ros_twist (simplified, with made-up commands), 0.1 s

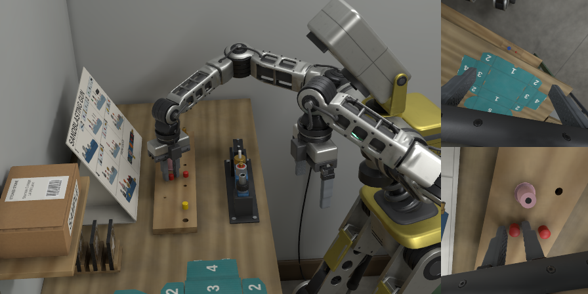R 510 -315 37, 0 0 -100, -97 -25 0, 23. L 350 270 355, 0 0 -100, 0 100 0, 110. Camera 891 1368 1244, -25 -80 -55, -95 32 -3

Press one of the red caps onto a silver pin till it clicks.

right_twist: {linear: {x: 0.000, y: 0.000, z: 0.000}, angular: {x: 0.00, y: 0.00, z: 0.00}}
right_gripper: {position: 0.006}
left_twist: {linear: {x: 0.000, y: 0.000, z: 0.000}, angular: {x: 0.00, y: 0.00, z: 0.00}}
left_gripper: {position: 0.110}
